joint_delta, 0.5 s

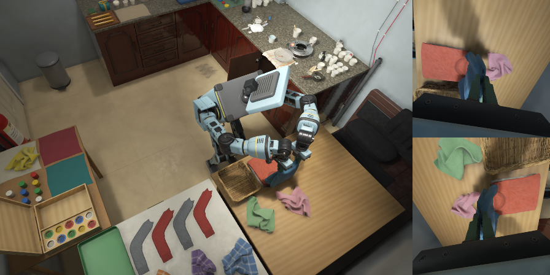R joints 144 9 -82 59 96 -100 -44, 630 -45 1021, 15 8 -99, -98 -9 -16, 7. L joints 153 11 -99 62 107 -95 -34, 625 78 1023, 16 3 -99, 98 9 16, 7. Torso joints 276. Base. Camera 1058 -762 2361, -50 27 -83, 44 90 3

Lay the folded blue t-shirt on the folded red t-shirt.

R492509475523484550505498 L487510492527464539512499 B500500500
